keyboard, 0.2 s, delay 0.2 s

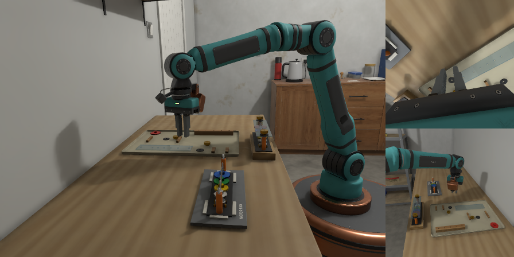R -44 264 874, 0 100 0, -84 0 54, 18. Camera 1160, -1 27 96, 100 5 0

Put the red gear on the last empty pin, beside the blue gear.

> a19 w41
